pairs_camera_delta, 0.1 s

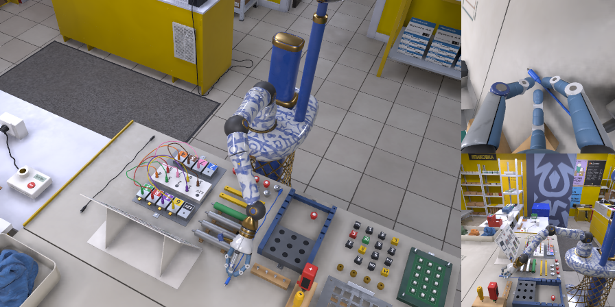R 5 445 1671, -35 93 9, 30 2 95, 15, tips 0 -16 147, 13 7 147, -13 8 146. Base. Camera 2382, 4 -69 -72

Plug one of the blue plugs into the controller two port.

position x=-1 y=+4 z=+2 grip=+1 thumb thumb_x=+0 thumb_y=+0 thumb_z=+0 index index_x=+0 index_y=+0 index_z=+0 middle middle_x=+0 middle_y=-1 middle_z=+0 | base forward=+0 left=+0 turn_left=+0.0
